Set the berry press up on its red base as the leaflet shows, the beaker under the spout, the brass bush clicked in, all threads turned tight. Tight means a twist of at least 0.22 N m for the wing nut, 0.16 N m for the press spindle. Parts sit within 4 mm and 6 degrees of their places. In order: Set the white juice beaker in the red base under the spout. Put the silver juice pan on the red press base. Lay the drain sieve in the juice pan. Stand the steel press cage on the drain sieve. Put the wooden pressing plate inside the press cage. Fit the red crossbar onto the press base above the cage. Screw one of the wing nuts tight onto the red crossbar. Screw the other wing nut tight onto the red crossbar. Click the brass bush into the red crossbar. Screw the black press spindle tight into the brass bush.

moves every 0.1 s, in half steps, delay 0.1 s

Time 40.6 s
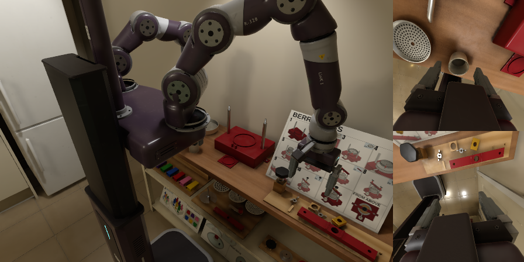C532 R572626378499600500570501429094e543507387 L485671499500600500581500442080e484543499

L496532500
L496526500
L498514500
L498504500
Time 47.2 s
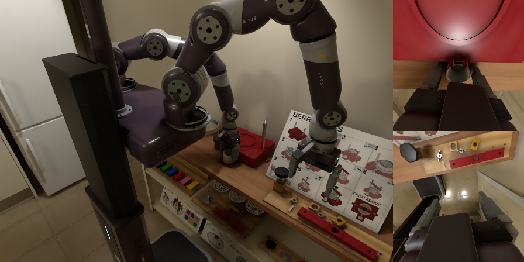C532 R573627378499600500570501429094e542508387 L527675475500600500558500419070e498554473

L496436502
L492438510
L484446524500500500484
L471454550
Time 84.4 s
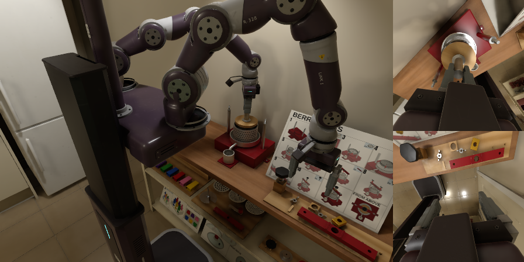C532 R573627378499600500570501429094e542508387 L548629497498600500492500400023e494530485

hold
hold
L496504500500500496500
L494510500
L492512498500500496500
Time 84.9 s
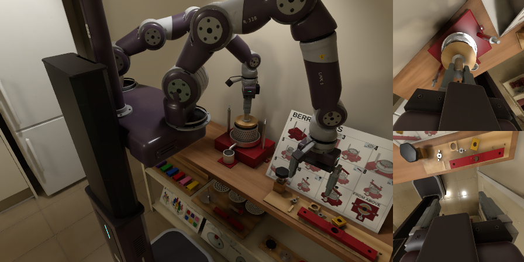C532 R573627378499600500570501429094e542508387 L548629497500600500492500400023e494529485

L494512498
L496512500
L498510500
L498504500
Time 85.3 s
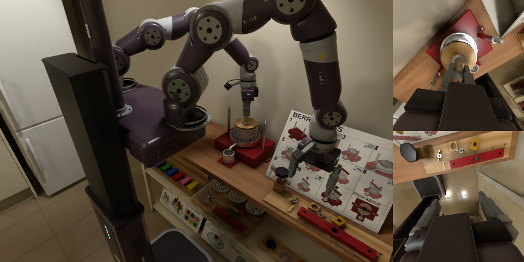C532 R573626378499600500570501429094e542508387 L548633497501600500492500400023e494530485

hold
hold
L496512500
L496530500
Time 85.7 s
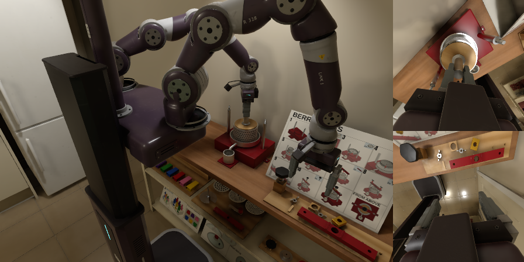C532 R573627378499600500570501429094e542508387 L548634497501600500492500400023e494531485

L498544500
L498546500
L496538500
L496526500
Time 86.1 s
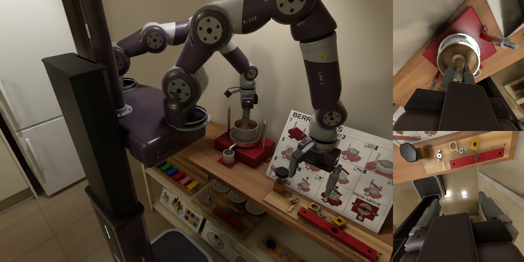C532 R573627378499600500570501429094e542508387 L548642497501600500492500400023e496538486

L498518500
L496516500
L498508500
hold
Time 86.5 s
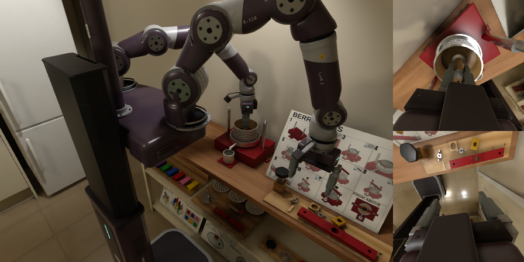C532 R572627378499600500570501429094e542507387 L548648497501600500492500400023e497542486

hold
hold
hold
L496498500500500500522
hold
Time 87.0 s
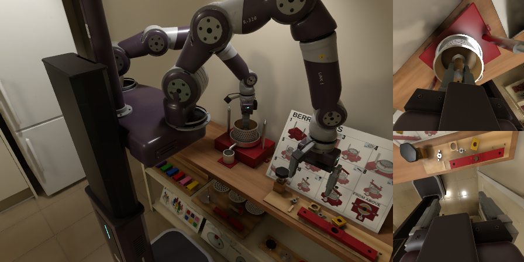C532 R573627378499600500570501429094e542508387 L548648497501600500492500400025e497543486

hold
hold
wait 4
R506508498500508500500 L498484500
R520518494500518500489 L498466500
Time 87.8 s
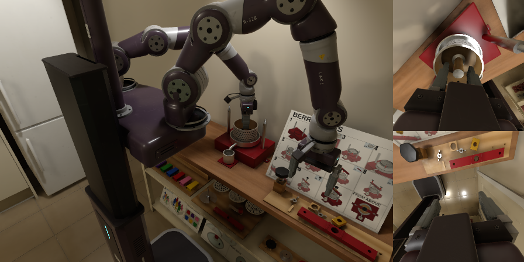C532 R573627378499600500570501428094e542508387 L548648497501600500492500400045e497543486

R534534488500534500500 L496448500
R548546483500550498481 L492434500
R560558479500572498500 L476426508500496500500
R570566477500590498493 L456426519500490500500
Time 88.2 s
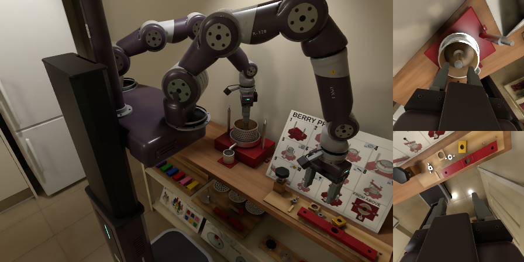C532 R582635375499600500545501411063e548516385 L547636497501600500492501400045e495534486

R574568477500598498500 L432434533500474502500
R572570477500602498500 L415444545498458502500
R568576477500600500500 L401462555498446502500
R562578479502592502500 L395482560498438502500
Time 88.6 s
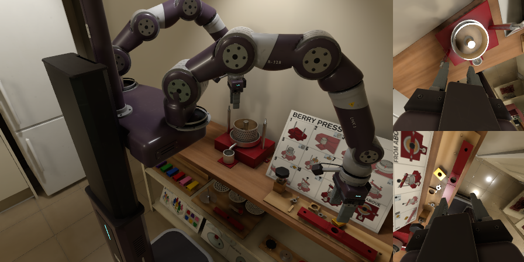C532 R598651370498600501475500403056e558535382 L533623505502600500515500401045e487517489

R548574485502574504500 L395496562500436502500
R532566492504554504500 L395504562500436502500
R516552496502530502500 L393510562498442502500
R504534498500512498500 L393514562498450502500
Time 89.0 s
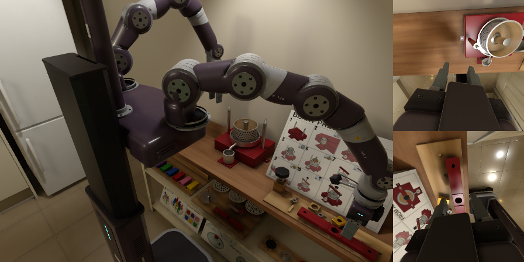C532 R607666368494600505432500427056e562559380 L511623518501600500557500418045e476508497

R498516500 L395516560500464502500
R498502500500500498500 L399516557502480502500
R498498500 L411514549502492502500
L427514541
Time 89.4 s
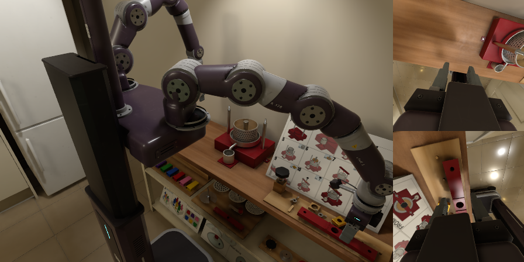C532 R608669367495600505430500428056e562565379 L490626530501600500574499433045e466507507

L446510529
L464506521
L480502510
hold
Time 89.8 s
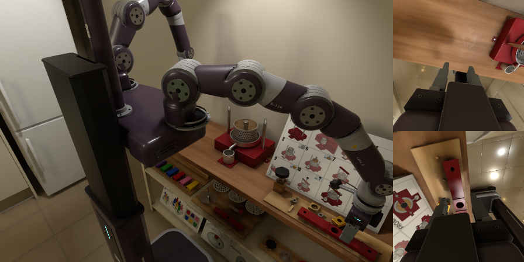C532 R608670367495600505430500428056e562565379 L481628535501600500574500433045e461507513

L496500500
L496500500
hold
hold
R496496500
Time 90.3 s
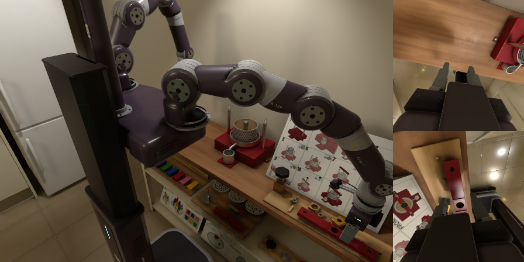C532 R608670367495600505430500428056e562565379 L480629535500600500574500433045e461507514

R494494500
hold
hold
hold
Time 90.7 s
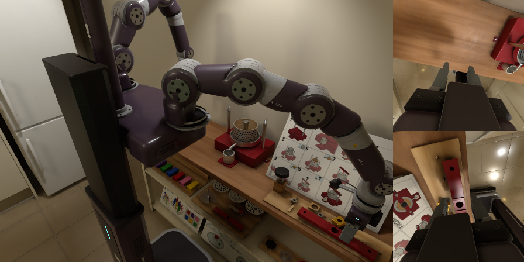C532 R607669367495600505430500428056e562564379 L480629535500600500574500433045e461507514

R502508500
R504520502
R500528502
R498528502
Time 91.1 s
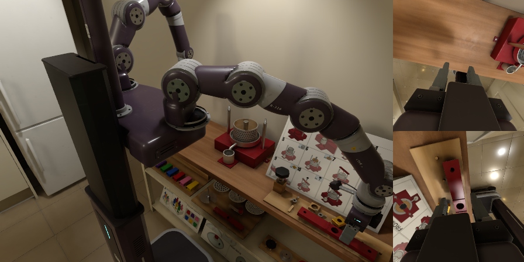C532 R608671367495600505430500428056e561568380 L480629535500600500574500433045e461507514

R496528502
R496522502
R496512500
hold
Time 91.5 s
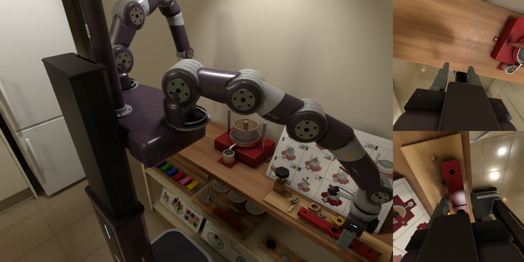C532 R608678368495600505430500428056e560575380 L480629535500600500574500433045e461507514

hold
hold
hold
R498496500500500500467
hold
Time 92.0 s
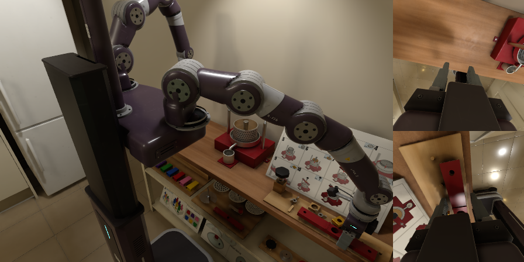C532 R608678368495600505430500428056e560576380 L480629535500600500574500433045e461507514

hold
hold
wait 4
R498482500
R498464502
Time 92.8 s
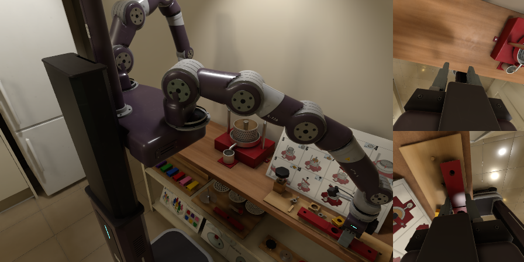C532 R608678368495600505430500428034e560576380 L480629535500600500574500433045e461507514

R494440510498500498500
R486422522496500496500
R475414544496500496500
R465418567496500496500
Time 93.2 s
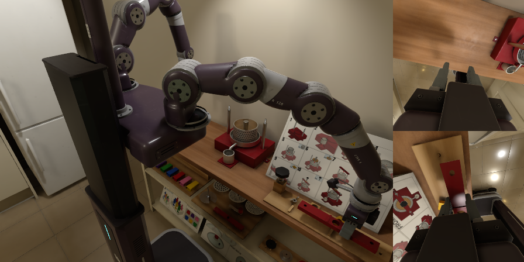C532 R607668370498600502430500428034e562560381 L481629535500600500574500433045e461507514

R459428583
R457436589500500502500
R457442591
R457444591
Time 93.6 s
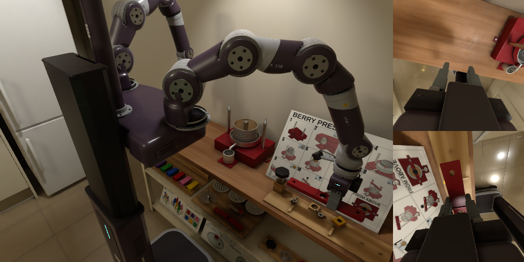C532 R599653386500600500430500428034e560539392 L480629536500600500574500433045e461507514

R457446593502502502500
R455448595
R455450597
R455452599
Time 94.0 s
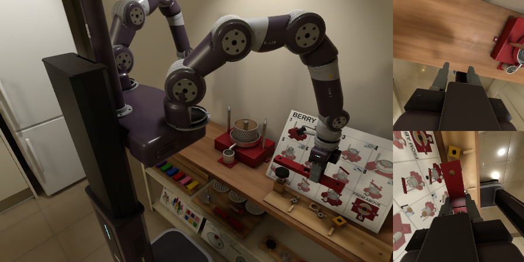C532 R591643405500600499430500429034e556526405 L481629535500600500574500433045e461507514

R457454597
R457454597
R457454599
R457456601
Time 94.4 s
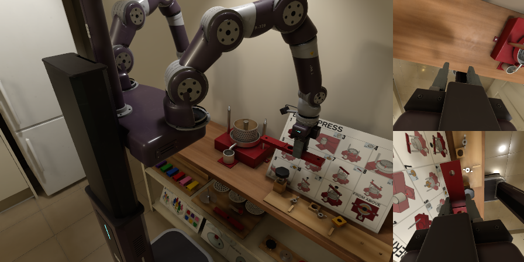C532 R582634426500600499430500429034e549516418 L480629536500600500574500433045e461507513

R457458601
R457460601
R457462601
R457462603
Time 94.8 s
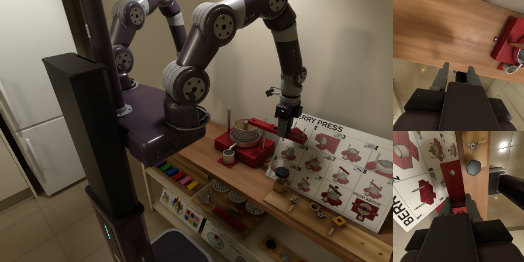C532 R574625447500600499430499429034e540510430 L480629536500600500574500433045e461507513

R457464603502500502500
R459466603
R459470603
R458474605
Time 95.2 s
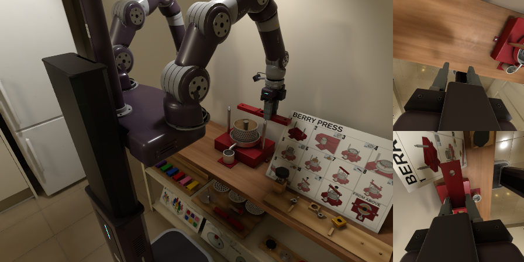C532 R565619468500600499430499429034e532508441 L480629536500600500574500433045e461507513

R458480607
R460488605
R463500593
R469510576
